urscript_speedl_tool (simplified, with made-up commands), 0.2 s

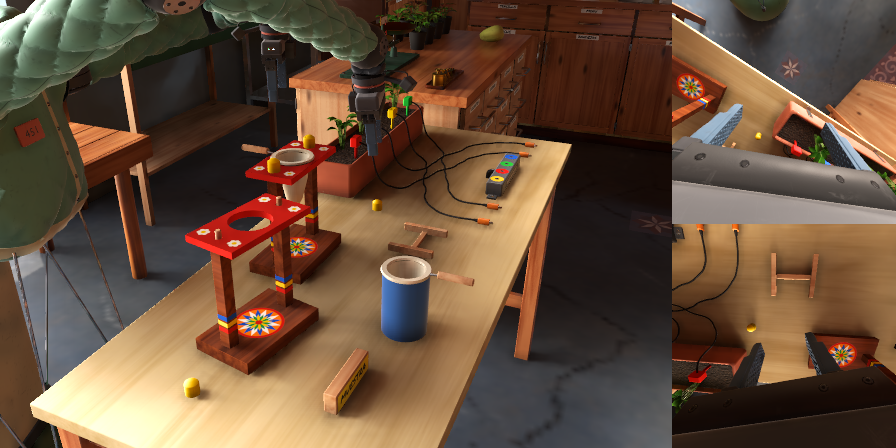R 77 479 1309, 10 99 4, -18 6 -98, 58. L -143 416 1514, 0 100 0, 10 0 100, 110. Base. Camera 697, -1 46 89, 100 1 0

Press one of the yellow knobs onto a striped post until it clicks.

right: speedl(in_tool([-0.030, -0.204, 0.162, -0.14, -0.14, 0.78]), a=5)
right: rq_move(121)
left: speedl(in_tool([0.000, 0.000, 0.000, 0.00, 0.00, 0.00]), a=5)
left: rq_move(0)
set_base([0.000, 0.000, 0.00])
